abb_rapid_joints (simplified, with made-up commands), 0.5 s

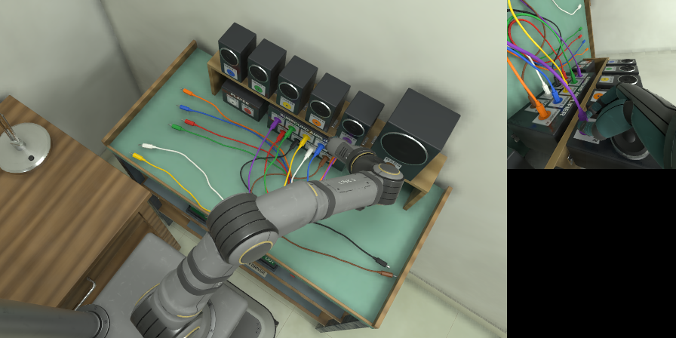R joints 13 36 -17 86 -109 -69 18, 582 -88 177, 62 4 -79, 1 100 6, 2, tips 14 28 104, 14 47 105, 5 38 53. Torso joints 589. Base. Camera 111 -148 1062, 32 21 -92, 56 -83 0
MoveAbsJ [13.0,36.2,-17.5,85.5,-109.1,-68.9,18.0], v10, fine, tool0;
g_MoveTo 2.2;
Set_thumb [14.1,27.7,104.2];
Set_index [14.2,47.3,105.2];
Set_middle [5.4,37.7,53.0];
Set_torso [588.8];
Set_base [0.0,0.0,0.0];

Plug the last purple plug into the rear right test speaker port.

MoveAbsJ [14.6,41.2,-17.0,77.4,-111.1,-74.5,17.8], v80, fine, tool0;
g_MoveTo 0.0;
Set_thumb [14.2,50.7,94.2];
Set_index [17.5,25.2,94.2];
Set_middle [5.4,37.7,52.9];
Set_base [0.2,0.0,0.0];
